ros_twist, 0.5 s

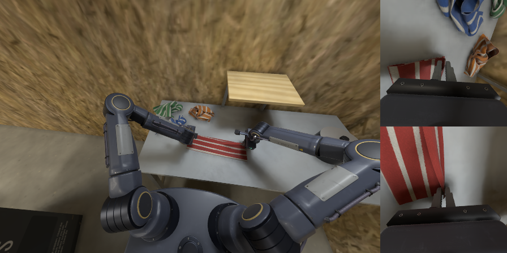R 503 -276 24, 26 -2 -97, 96 -6 26, 8. L 526 65 29, 61 -6 -79, 79 -8 61, 9. Base. Head 8 52. Camera 48 10 729, 61 9 -79, 14 -99 0

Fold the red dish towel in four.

right_twist: {linear: {x: -0.004, y: 0.000, z: 0.008}, angular: {x: 0.02, y: 0.02, z: 0.00}}
right_gripper: {position: 0.000}
left_twist: {linear: {x: -0.004, y: 0.000, z: 0.007}, angular: {x: -0.02, y: 0.05, z: 0.00}}
left_gripper: {position: 0.000}
cmd_vel: {linear: {x: 0.000, y: 0.000}, angular: {z: 0.000}}
head: {pan: 0.00, tilt: 0.00}
